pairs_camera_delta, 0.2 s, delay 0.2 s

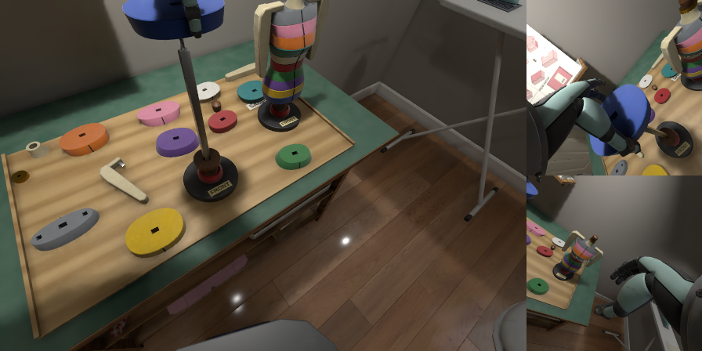R 282 -222 225, -11 42 90, -31 -88 37, 51, tips 13 8 104, 18 71 105, 3 71 105. L -101 -200 292, -5 56 82, 50 73 -47, 81, tips 14 10 102, 21 -116 86, 3 -82 107. Base. Head -14 43. Camera 508, 5 -56 -82

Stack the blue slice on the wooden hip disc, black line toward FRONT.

R: position x=+0 y=+0 z=+0 rotation rx=+0.0 ry=+0.1 rz=+0.0 grip=+1 thumb thumb_x=+0 thumb_y=+0 thumb_z=+0 index index_x=+0 index_y=+0 index_z=+0 middle middle_x=+0 middle_y=+1 middle_z=+0 | L: position x=-2 y=+0 z=-1 grip=-1 thumb thumb_x=-1 thumb_y=-13 thumb_z=+2 index index_x=+0 index_y=+0 index_z=+0 middle middle_x=+1 middle_y=+16 middle_z=+0 | base forward=+0 left=+0 turn_left=+0.0
